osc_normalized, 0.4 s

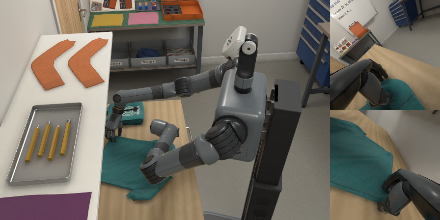R 668 -149 18, 0 -1 -100, 25 97 -1, 34, tips 17 21 124, 26 72 124, 6 72 124, -15 72 121. L 394 -182 21, 0 0 -100, -8 100 0, 42, tips 17 -17 124, 26 -76 125, 6 -76 124, -15 -76 121. Base. Camera 49 1025 1273, 22 -74 -64, -96 -27 -2

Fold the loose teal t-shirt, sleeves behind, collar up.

[0.000, 0.000, 0.000, 0.000, 0.000, 0.000, 0.58, 0.000, 0.019, 0.000, -0.002, -0.020, 0.000, 0.000, -0.023, -0.003, 0.003, -0.029, 0.000, 0.000, 0.000, 0.000, 0.000, 0.000, 0.000, 0.45, 0.000, -0.019, 0.000, -0.003, 0.035, 0.000, 0.000, 0.029, 0.000, 0.003, 0.029, 0.000, 0.000, 0.000, 0.000]
